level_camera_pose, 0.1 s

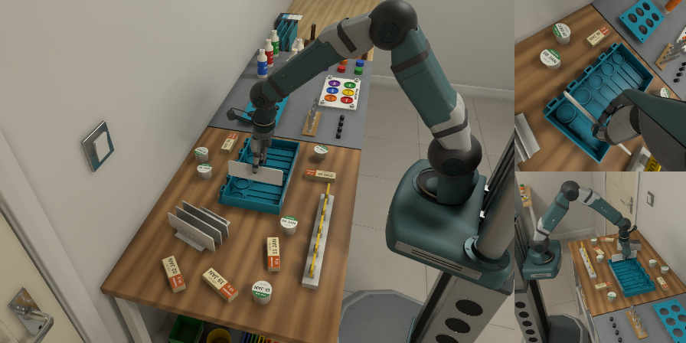R -12 754 880, -16 80 -58, 21 60 77, 0, tips 18 47 121, 18 59 108, 6 43 74. Base. Camera 866, -1 65 76, 100 1 0
R497689470484580442521560577000t500500500i500500500m500500500 B500500500

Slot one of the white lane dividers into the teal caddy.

R497691470483580443519560578000t501503498i500498499m501500499
